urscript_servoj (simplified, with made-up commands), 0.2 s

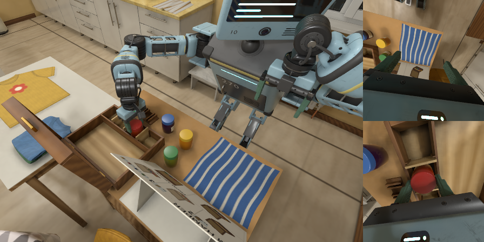R joints 129 43 -92 90 -86 93 -43, 572 -255 86, 0 -1 -100, 100 0 0, 59. L joints 158 44 -77 107 128 -115 75, 381 205 346, 0 0 -100, 0 100 0, 110. Torso joints 319. Base. Camera 904 248 757, -53 -40 -75, -62 79 2
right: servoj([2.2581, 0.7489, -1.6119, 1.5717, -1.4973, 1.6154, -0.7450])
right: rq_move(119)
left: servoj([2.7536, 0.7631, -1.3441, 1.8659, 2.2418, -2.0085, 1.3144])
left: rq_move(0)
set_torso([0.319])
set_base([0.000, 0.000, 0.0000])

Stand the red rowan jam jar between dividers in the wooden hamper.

right: servoj([2.2539, 0.7483, -1.6342, 1.5717, -1.4999, 1.5904, -0.7465])
right: rq_move(142)
left: servoj([2.7520, 0.7631, -1.3449, 1.8651, 2.2402, -2.0081, 1.3128])
set_base([0.000, 0.000, -0.0001])
